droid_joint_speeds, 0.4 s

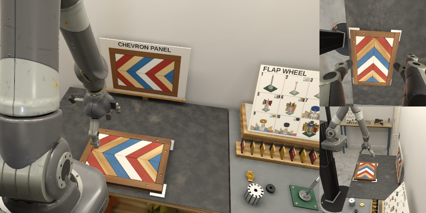R joints -17 27 1 134 -5 22 -1, 421 114 1045, 0 1 -100, 98 22 0, 116, tips 0 -69 178, 30 101 175, 0 71 180, -30 104 171. Torso joints 969. Base. Camera -117 -325 1794, 68 26 -69, 38 -92 3

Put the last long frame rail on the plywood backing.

[0.00, 0.00, 0.00, 0.00, 0.00, 0.00, 0.00, 0.00, 0.000, -0.004, -0.004, 0.000, -0.007, 0.001, 0.000, 0.018, -0.006, 0.000, -0.002, 0.000, 0.000, 0.000, 0.000, 0.000]
